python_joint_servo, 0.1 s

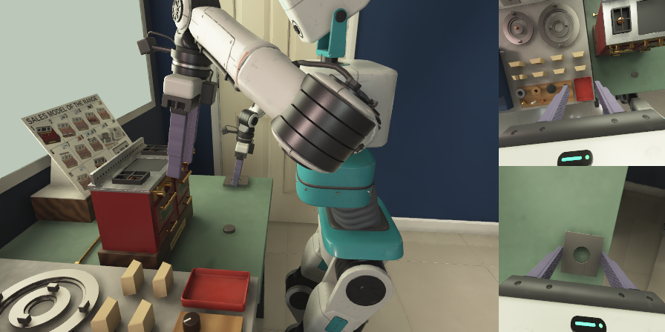R joints 87 80 -118 123 61 -57 50, 370 -354 26, 20 1 -98, 4 -100 0, 90. L joints 134 73 -99 121 -70 104 50, 365 320 364, 20 0 -98, 0 -100 0, 63. Torso joints 362. Base. Camera 169 871 592, 11 -92 -38, -99 -12 -1
right.servo_j([1.519, 1.390, -2.063, 2.148, 1.072, -0.988, 0.880])
right.gripper.move(0.090)
left.servo_j([2.341, 1.266, -1.734, 2.114, -1.221, 1.809, 0.877])
left.gripper.move(0.063)
torso.move(0.362)
base.move(0.000, 0.000, 0.000)

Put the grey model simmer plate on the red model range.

right.servo_j([1.571, 1.434, -2.011, 2.198, 1.138, -1.069, 0.841])
right.gripper.move(0.080)
left.servo_j([2.341, 1.268, -1.734, 2.116, -1.222, 1.809, 0.877])
